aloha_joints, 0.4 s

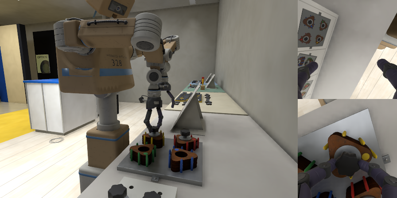R joints 91 5 -111 108 -70 -6 127, 295 -96 91, 0 -1 -100, 42 91 0, 32, tips 0 -24 146, 0 24 146. L joints 105 21 -118 129 -64 -3 -143, 277 185 136, 0 0 -100, -92 -40 0, 102, tips 0 60 146, 0 -59 147. Torso joints 620. Base. Camera 484 -810 352, -28 94 -17, 96 29 0
[1.829, 0.373, -2.058, 2.257, -1.116, -0.059, -2.491, 0.81, 0.000, 0.060, 0.146, 0.000, -0.059, 0.147, 1.592, 0.089, -1.936, 1.888, -1.225, -0.099, 2.217, 0.25, 0.000, -0.024, 0.146, 0.000, 0.024, 0.146, 0.620, 0.000, 0.000, 0.000]

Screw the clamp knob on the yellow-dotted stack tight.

[1.815, 0.371, -2.066, 2.247, -1.112, -0.072, -2.499, 0.81, 0.000, 0.060, 0.146, 0.000, -0.060, 0.147, 1.573, 0.093, -1.930, 1.883, -1.231, -0.115, 2.484, 0.30, 0.000, -0.029, 0.146, 0.000, 0.029, 0.147, 0.624, 0.000, 0.000, 0.000]
